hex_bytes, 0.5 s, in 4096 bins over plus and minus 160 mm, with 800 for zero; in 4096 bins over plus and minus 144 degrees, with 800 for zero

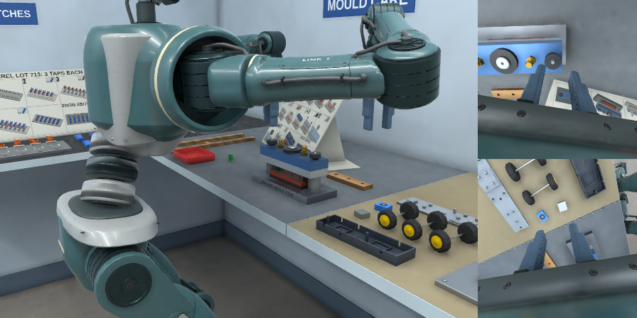R 287 182 922, 0 100 -1, -95 0 -32, 34. L 85 228 1220, 0 100 1, -30 -1 95, 35. Base. Camera 1178, 0 27 96, 100 2 0

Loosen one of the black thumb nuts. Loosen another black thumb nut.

4B995B8DE7FE7FEB5AAFB8057F780F800800800AE7800800800
